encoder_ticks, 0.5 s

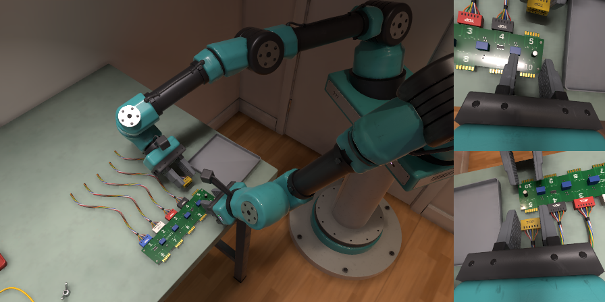R joints -10 82 26 38 96 71, 751 51 42, -45 75 -48, 85 52 0, 29. L joints 4 48 111 -84 -23 -158, 700 133 24, 39 -63 -67, -85 -53 1, 33. Camera 826 584 799, -21 -59 -78, -94 34 0
1929,2980,2347,2478,3144,2852,29,2097,2591,3317,1089,1781,251,33

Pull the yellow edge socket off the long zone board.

1979,2867,2424,2477,3085,2881,0,2067,2564,3317,1080,1837,333,38
